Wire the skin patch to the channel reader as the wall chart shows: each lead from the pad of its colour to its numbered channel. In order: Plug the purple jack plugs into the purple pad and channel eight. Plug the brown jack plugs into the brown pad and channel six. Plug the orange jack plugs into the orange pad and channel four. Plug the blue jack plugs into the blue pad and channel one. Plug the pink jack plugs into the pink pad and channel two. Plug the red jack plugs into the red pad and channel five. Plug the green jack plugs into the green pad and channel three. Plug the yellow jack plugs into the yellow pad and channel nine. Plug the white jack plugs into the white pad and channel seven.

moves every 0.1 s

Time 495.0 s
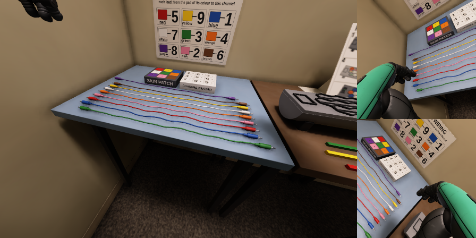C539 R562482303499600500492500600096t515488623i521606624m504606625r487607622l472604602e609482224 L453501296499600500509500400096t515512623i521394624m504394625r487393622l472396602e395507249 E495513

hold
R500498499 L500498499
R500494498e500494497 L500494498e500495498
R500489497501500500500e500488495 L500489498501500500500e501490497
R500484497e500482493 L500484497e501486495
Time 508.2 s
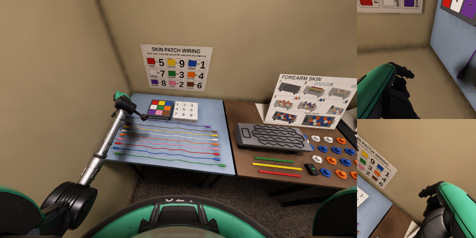C550 R569494348500600500501500600072t515488623i515605624m506544575r490540566l479539560e601478250 L419616366425565513487505401072t515512623i515395624m506457575r490460566l479461560e429600254 E500549

B525505485
B520504488
B515503491
B509502495
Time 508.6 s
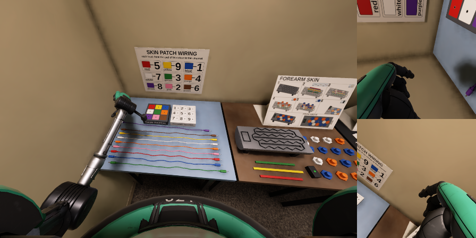C550 R569494348500600500501500600072t515488623i515605624m506544575r490540566l479539560e600478251 L419616366425565513487505401072t515512623i515395624m506457575r490460566l479461560e428600255 E500549

hold
hold
hold
hold
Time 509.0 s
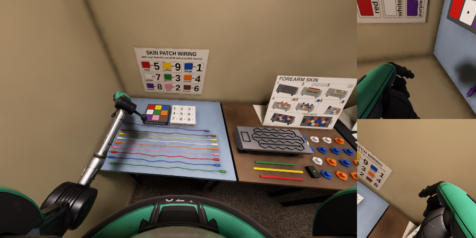C550 R569493348500600500501500600072t515488623i515605624m506544575r490540566l479539560e600478252 L419616366425565513487505401072t515512623i515395624m506457575r490460566l479461560e428600257 E500549

hold
hold
hold
hold
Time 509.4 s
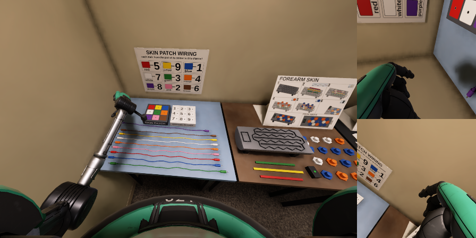C550 R569494348500600500501500600072t515488623i515605624m506544575r490540566l479539560e600478251 L419616366425565513487505401072t515512623i515395624m506457575r490460566l479461560e428600256 E500549

hold
hold
hold
hold
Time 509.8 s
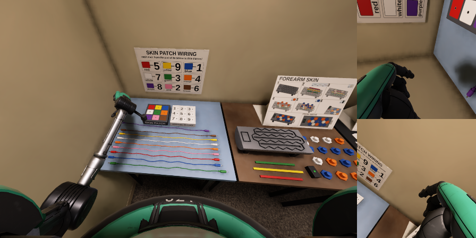C550 R569494348500600500501500600072t515488623i515605624m506544575r490540566l479539560e600478252 L419616366425565513487505401072t515512623i515395624m506457575r490460566l479461560e428600257 E500549

hold
hold
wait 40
R501499499500501500500
R503499497500503501500
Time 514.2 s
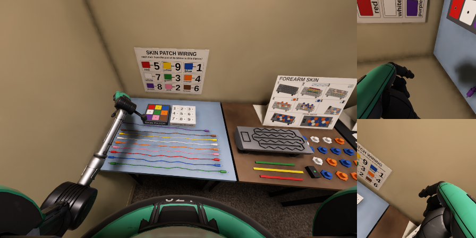C550 R569494348500600500501500600072t515488623i515605624m506544575r490540566l479539560e600478251 L419616366425565513487505401072t515512623i515395624m506457575r490460566l479461560e428600257 E500549

R505498496500506502500
R507498494500508503500
R509498492500510504500
R511497491501513504500
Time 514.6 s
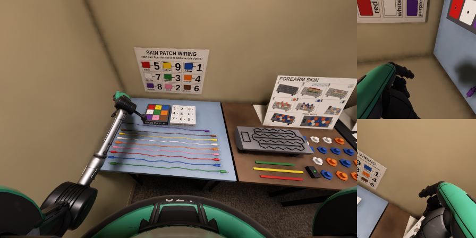C550 R572493345494600501515500599072t515488623i515605624m506544575r490540566l479539560e601478249 L419616366425565513487505401072t515512623i515395624m506457575r490460566l479461560e428600256 E500549

R513497489501515505500
R514496488501517506500
R516497486501519507500
R518497485502521508500
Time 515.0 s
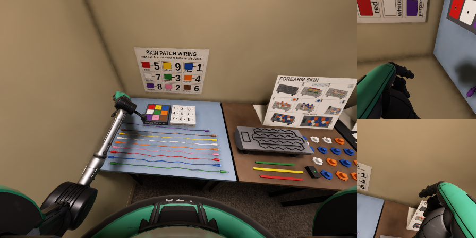C550 R578492340486599506540501592072t515488623i515605624m506544575r490540566l479539560e604478243 L419616366425565513487505401072t515512623i515395624m506457575r490460566l479461560e428600256 E500549

R520498484502523509500
R522498483503525510500
R524499482504527511500
R526501480504529512500
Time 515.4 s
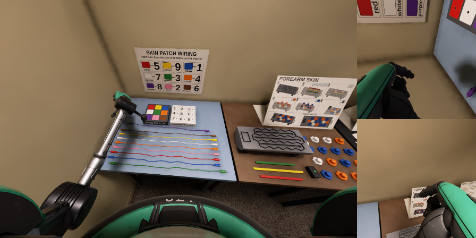C550 R587491333474595518570505571072t515488623i515605624m506544575r490540566l479539560e607480234 L419616366425565513487505401072t515512623i515395624m506457575r490460566l479461560e428600257 E500549

R529504479505531513500
R534510478506531515500
R540523482506524514500e520526475
R538541493502506510500e526537484
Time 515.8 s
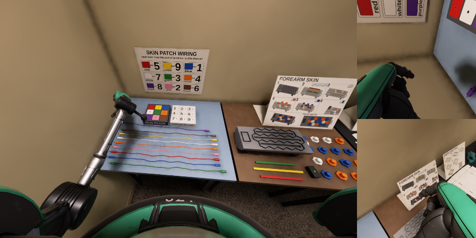C550 R602498326466586537589517542072t515488623i515605624m506544575r490540566l479539560e614488224 L419616366425565513487505401072t515512623i515395624m506457575r490460566l479461560e429600257 E500549

R527554508498484503500e528543498
R513557518497469497500e524541509
R503553521498464493500e519536512
R497548520501463490500e515534514
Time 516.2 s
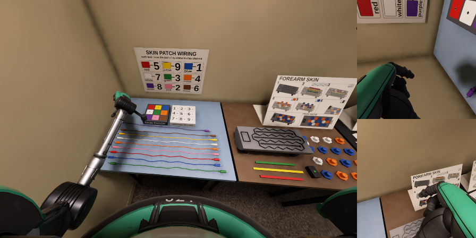C550 R606521332458589517564516575072t515488623i515605624m506544575r490540566l479539560e624505225 L419616366425565513487505401072t515512623i515395624m506457575r490460566l479461560e428600256 E500549

R494546519503463489500e512532515
R492547519505464489500e510533515
R490548519507464488500e508534517
R487550520509464487500
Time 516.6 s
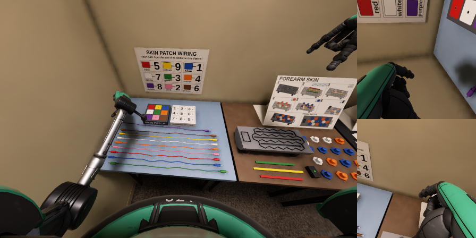C550 R602541339468595504518501598072t515488623i515605624m506544575r490540566l479539560e628519232 L419615366425565513487505401072t515512623i515395624m506457575r490460566l479461560e428600257 E500549

R483553522511464487500
R478557523512464486500e502543521
R472564524512465484500e497547525
R467566522510470483500e492549527
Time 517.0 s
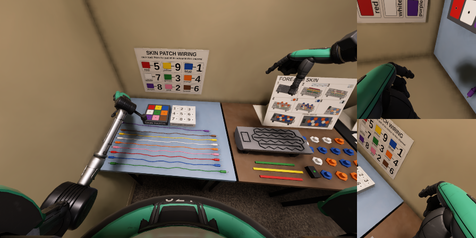C550 R593567349486599508465487593072t515488623i515605624m506544575r490540566l479539560e629538242 L419616366425565513487505401072t515512623i515395624m506457575r490460566l479461560e428600257 E500549

R466565519506478484500e487550528
R468558515501487485500e482548527
R472550513497496486500e478545527
R476540511496503487500e475541525
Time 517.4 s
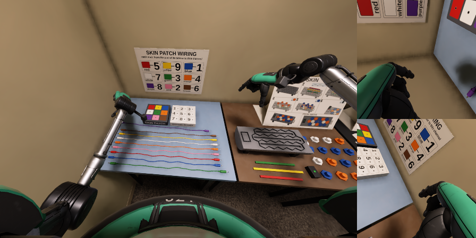C550 R580591355506600507449497586072t515488623i515605624m506544575r490540566l479539560e622558254 L419616366425565513487505401072t515512623i515395624m506457575r490460566l479461560e428600256 E500549

R479533509496508488500e473537522
R480525509497511489500e472532520
R480519508498512490500e470529520
R480514507499513491500e469527518
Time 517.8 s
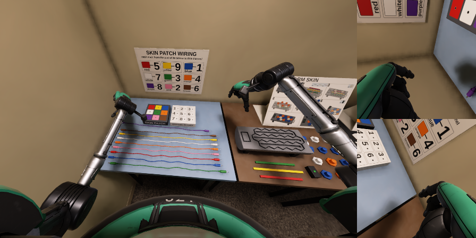C550 R572601359521598501462507592072t515488623i515605624m506544575r490540566l479539560e610573263 L419616366425565513487505401072t515512623i515395624m506457575r490460566l479461560e428600257 E500549

R480509507500514492500e468524516
R481505506501514493500e468520515
R481501504502514493500e469518513
R481498502503514494500e471515512
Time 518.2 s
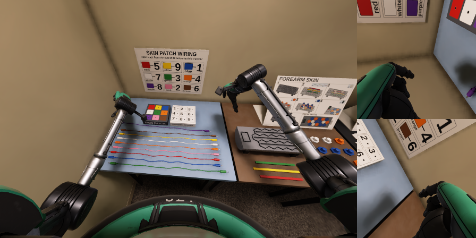C550 R563603361530595498481508598072t515488623i515605624m506544575r490540566l479539560e596582269 L419616366425565513487505401072t515512623i515395624m506457575r490460566l479461560e428600256 E500549

R481496501504514495500e472513511
R483494501504513496500e473510509
R484493500503511497500e474508508
R486493499503510497500e477506507
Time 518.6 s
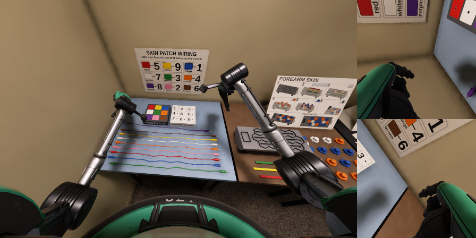C550 R557600361534594497497504600072t515488623i515605624m506544575r490540566l479539560e585586273 L419616366425565513487505401072t515512623i515395624m506457575r490460566l479461560e428600256 E500549

R487494498503510498500e480506505
R489493498503509499500e482505504
R490493498502507499500e485503504
R492495498502505499500e489502503
